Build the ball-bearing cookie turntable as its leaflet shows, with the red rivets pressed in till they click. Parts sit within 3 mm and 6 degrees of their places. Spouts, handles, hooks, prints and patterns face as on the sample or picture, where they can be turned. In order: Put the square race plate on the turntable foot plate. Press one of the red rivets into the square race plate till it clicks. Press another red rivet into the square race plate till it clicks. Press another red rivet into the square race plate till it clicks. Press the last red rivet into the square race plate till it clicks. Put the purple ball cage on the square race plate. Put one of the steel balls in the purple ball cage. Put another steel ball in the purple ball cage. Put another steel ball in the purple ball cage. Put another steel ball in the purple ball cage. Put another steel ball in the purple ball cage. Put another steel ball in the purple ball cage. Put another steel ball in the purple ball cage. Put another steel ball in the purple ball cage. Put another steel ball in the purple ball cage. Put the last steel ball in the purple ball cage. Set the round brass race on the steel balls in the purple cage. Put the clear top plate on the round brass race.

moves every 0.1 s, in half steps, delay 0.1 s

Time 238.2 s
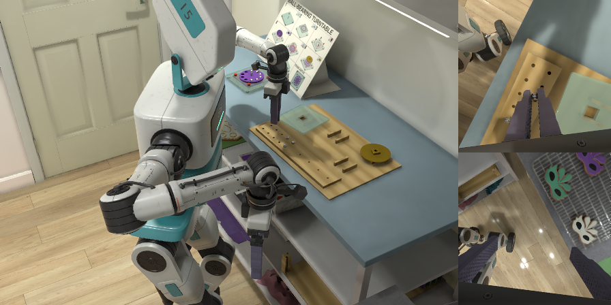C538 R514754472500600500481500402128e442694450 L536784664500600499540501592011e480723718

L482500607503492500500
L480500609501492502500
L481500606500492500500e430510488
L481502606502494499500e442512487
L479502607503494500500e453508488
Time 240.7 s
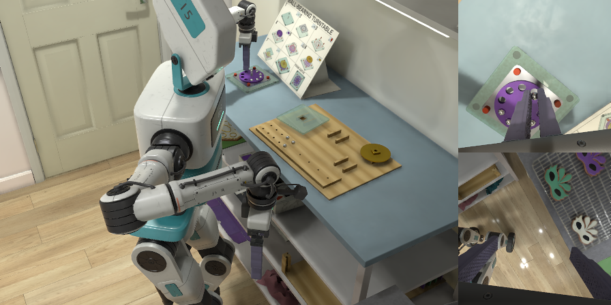C538 R514754472500600500481500402128e442694450 L514791770500600500516500599011e462725716

L503514500
L500508500
hold
L500500500
hold
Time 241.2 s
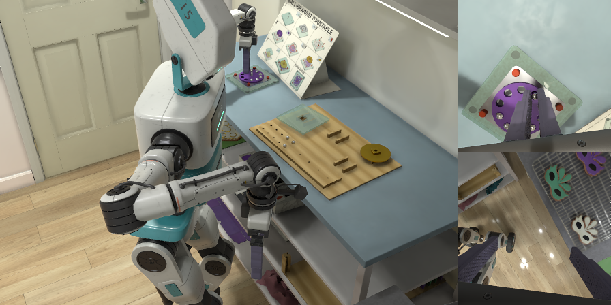C538 R514754472500600500481500402128e442694450 L514794770500600500515500599011e462725716

L500500500500500500510
L500500500500500500508
hold
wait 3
L500498500
L500480500
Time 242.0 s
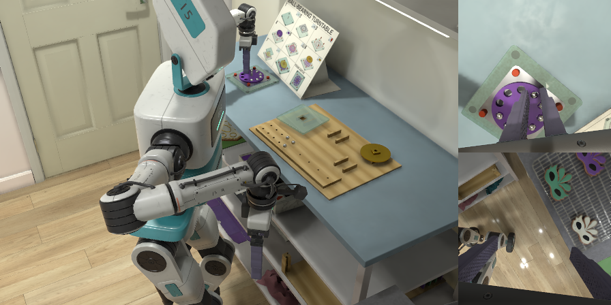C538 R514754472500600500481500402128e442694450 L514794770500600500516500599019e462725716

L501462492
L510456464500496500500e482498496
L519462433500492500504e470502493
L524478413500490500500e464508490
L525492402500488500500
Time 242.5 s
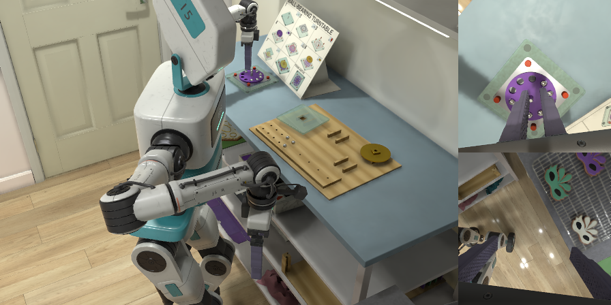C538 R514754472500600500481500402128e442694450 L517784760500600500512500599019e456725715

L529500400498488501500
L529502397497488500500
L529502397497488500500e493506498
L529502397497488500500e503510500
L531502396497488500500e510506503
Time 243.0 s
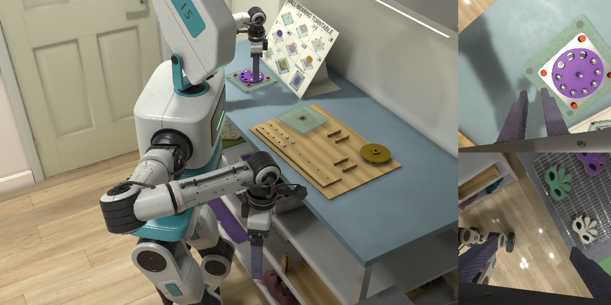C538 R514754472500600500481500402128e442694450 L524784732500600501501499600023e452726714

L531500396497488500500e516502505
L529500397497488500500e523500507
L527502398498488501500e533496510
L529502400498488501500e541498511
L530500398497488500500
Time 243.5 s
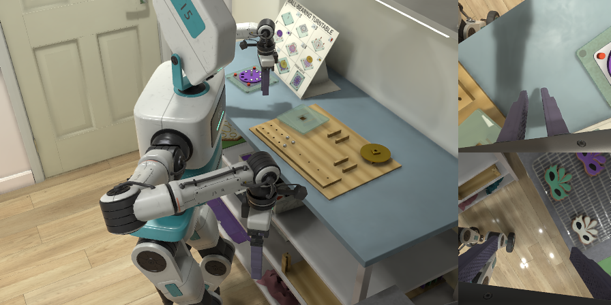C538 R514754472500600500481500402128e442694450 L532784704500600501489499599023e460726716

L530498398499488498500
L527500398500488500500
L530500398497488500500
L530500398497488500500
L529500400499488498500
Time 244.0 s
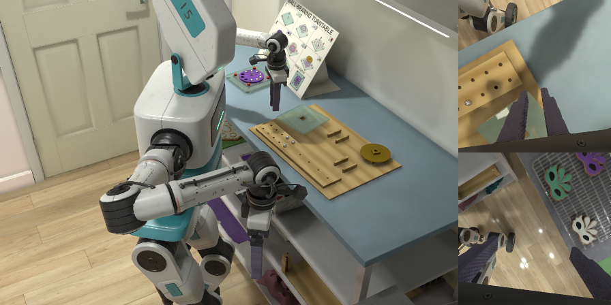C538 R514754472500600500481500402128e442694450 L540784676500600500478500598023e480722718

L529500400499488498500
L528504402498488501500
L526508409498488501500
L520516434
L511522461499496498500
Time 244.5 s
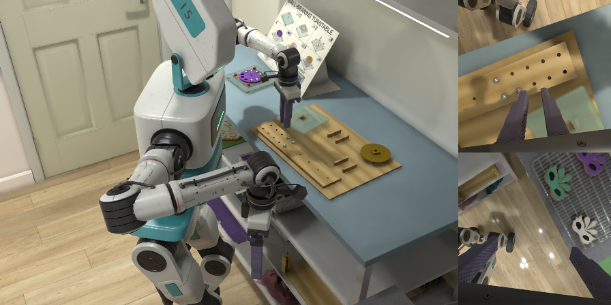C538 R514754472500600500481500402128e442694450 L547785650500600501468499595023e506720712

L505516484
hold
hold
hold
hold
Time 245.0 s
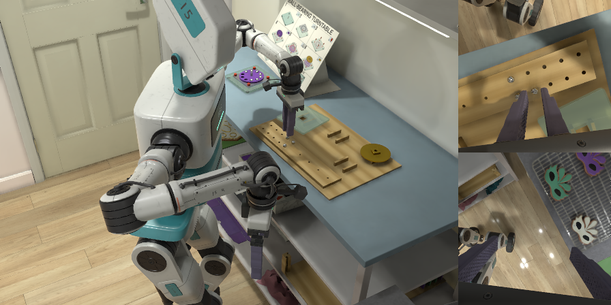C538 R514754472500600500481500402128e442694450 L548788647500600500467500594023e508721711

L498508501
L498516501
L498518501
L500516500498500501500
L500518500
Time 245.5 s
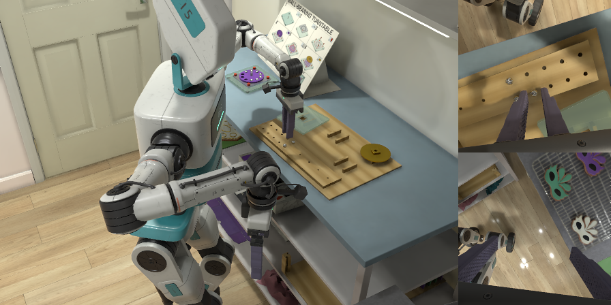C538 R514754472500600500481500402128e442694450 L548792647500600500467500594023e508721711

L500518500
L500512500
L500506500
hold
L500500500
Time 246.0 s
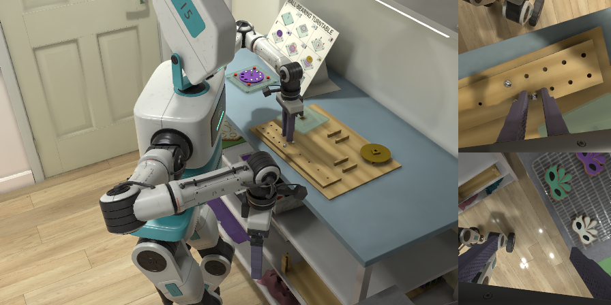C538 R514754472500600500481500402128e442694450 L548794647500600500467500594023e508722711

L500500500500500500477
hold
hold
hold
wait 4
L500476500
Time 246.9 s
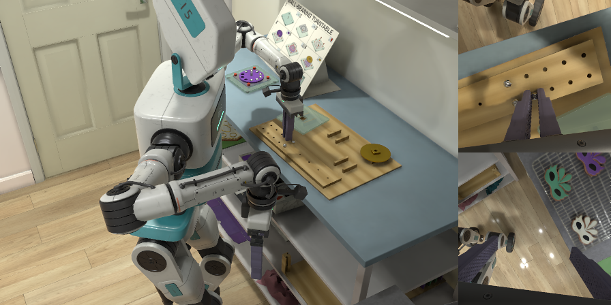C538 R514754472500600500481500402128e442694450 L548794647500600500467500594012e508722711

L496454508
L487450538
L477458571500498500500
L469476594500496500500
Re500502500 L467492604e389514520
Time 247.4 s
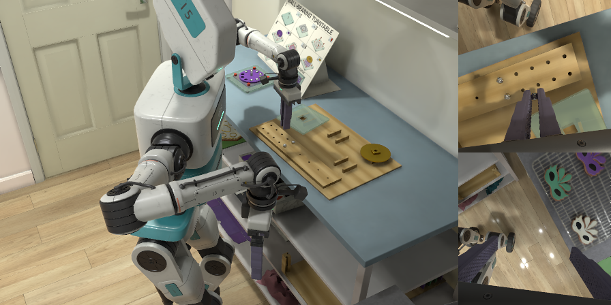C538 R514754472500600500481500402128e442694450 L544784658500600499466501594011e492721716

L466500607501496502500e390520512
L466502607e398520503
L465502608503496500500
L465500608
L465500608503496500500
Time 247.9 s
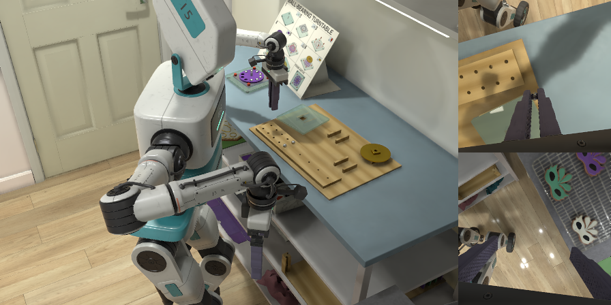C538 R514754472500600500481500402128e442694450 L535784687500600499463501593011e464725717

L465500608501496502500e436510486
L465500608500496500500e451512485
L466502607e457502487
L466502607503496500500e473500491
L466500607e482502493
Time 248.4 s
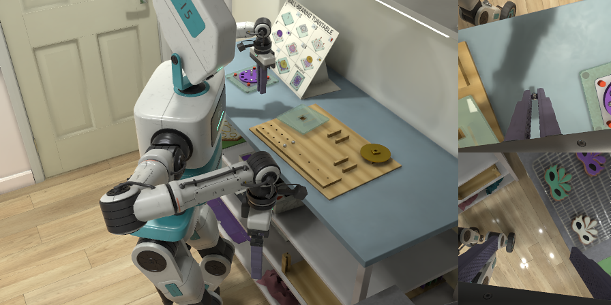C538 R514754472500600500481500402128e442694450 L526784717500600498460501592011e451727713

L466498607503496500500e489498496
L465500608e493496498
L465500608502496499500e504496502
L468502608e511494504
L469506604503496500500e522492508
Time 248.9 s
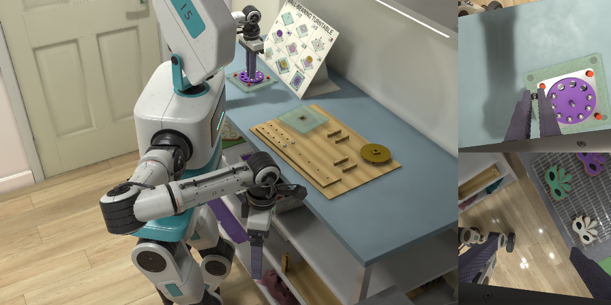C538 R514754472500600500481500402128e442694450 L516784746500600498456502590011e450726713

L472514598e527496509
L480524569503498500500
L491532537
L499522516
hold
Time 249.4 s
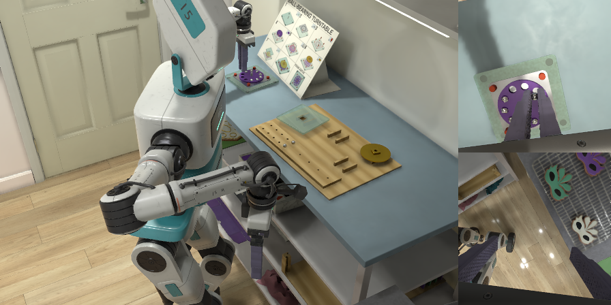C538 R514754472500600500481500402128e442694450 L510790765500600499455501589011e455726715

hold
hold
L499508498
L499516498
L499518498
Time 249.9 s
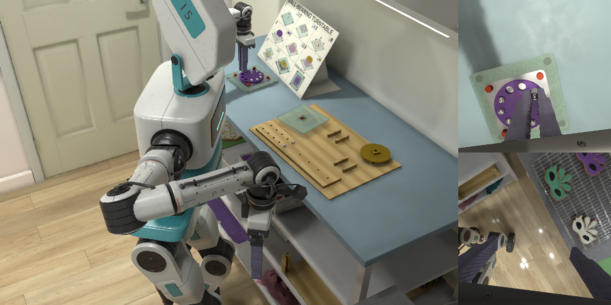C538 R514754472500600500481500402128e442694450 L510791765500600500455500589011e455726715

L502514499
L502508499
hold
L500500500
hold
L500500500500500500510
L500500500500500500508
hold
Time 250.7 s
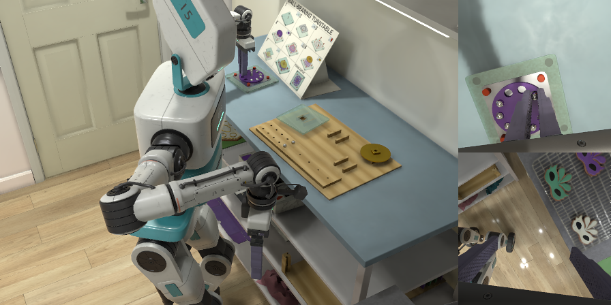C538 R514754472500600500481500402128e442694450 L511794765500600500455500589011e455726715

hold
hold
hold
L500496500
L500478500
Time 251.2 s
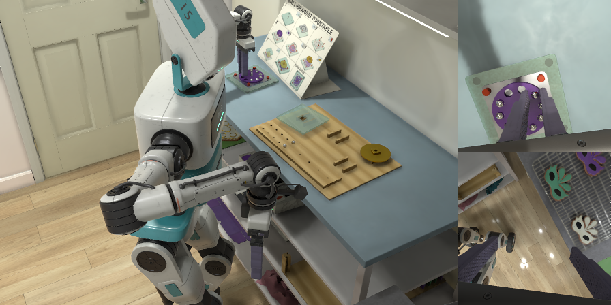C538 R514754472500600500481500402128e442694450 L511794765500600500455500589019e455726715

L503460490
L511456459500506500500e484496495
L519464427500514500504e477504493
L525480408500518500500e471508489
L528494395498520501500e474508490
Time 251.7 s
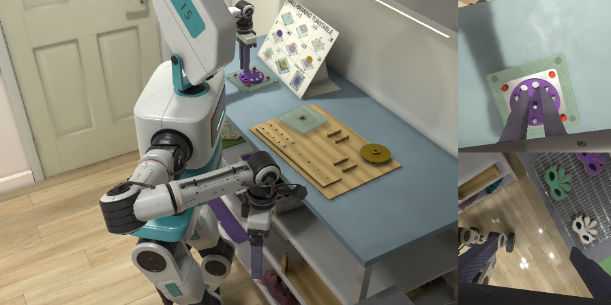C538 R514754472500600500481500402128e442694450 L513784754500600500461500592019e450726713

L530502391498520501500
L530502391498520501500
L528502390497520500500e496504498
L528500390497520500500e507506502
L530500391497520500500e515502506
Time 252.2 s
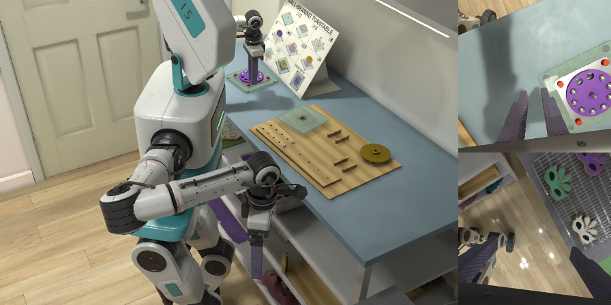C538 R514754472500600500481500402128e442694450 L521784725500600501479499598023e448727712

L530502391498520501500e526500510
L530502391497520500500e537500512
L531500393497520500500e547496515
L529500394497520500500e555494516
L528500392498520501500e571492516
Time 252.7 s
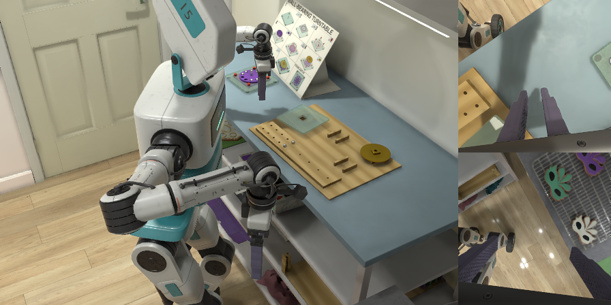C538 R514754472500600500481500402128e442694450 L529784695500600501497499600023e459726716

L528500392498520501500e582492515
L531500393499520498500
L529502394499520498500
L528500392497520500500
L528500392497520500500
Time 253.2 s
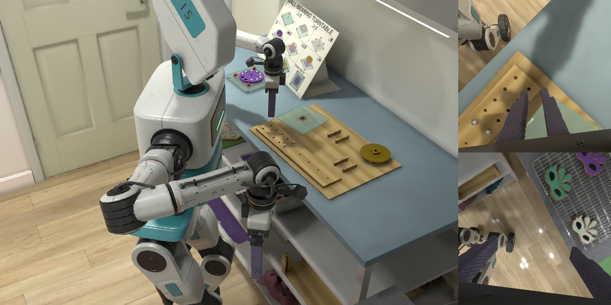C538 R514754472500600500481500402128e442694450 L536784666500600501517499599023e485722717

L531500393497520500500
L529502397500520500500
L527506404500520500500
L521516429497514500500
L513524457e540498477
